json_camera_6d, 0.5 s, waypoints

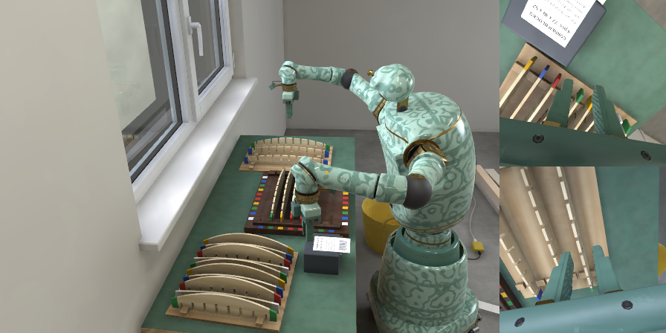R 189 -246 2258, 6 89 45, 20 -46 87, 25. L 174 202 1428, 7 89 44, 20 42 -89, 25. Base. Camera 1001, -6 -89 -45
{"right": {"position": [0.189, -0.246, 2.258], "rotation": [-0.978, -0.043, 0.205, 0.201, -0.455, 0.867], "gripper": 0.025}, "left": {"position": [0.174, 0.202, 1.428], "rotation": [0.978, -0.150, 0.145, 0.196, 0.422, -0.885], "gripper": 0.025}, "base": [0.000, 0.000, 0.000]}

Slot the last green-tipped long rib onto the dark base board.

{"right": {"position": [0.192, -0.125, 2.303], "rotation": [-0.978, -0.044, 0.203, 0.201, -0.450, 0.870], "gripper": 0.025}, "left": {"position": [0.174, 0.203, 1.428], "rotation": [0.978, -0.150, 0.145, 0.196, 0.422, -0.885], "gripper": 0.025}, "base": [0.000, 0.000, 0.000]}
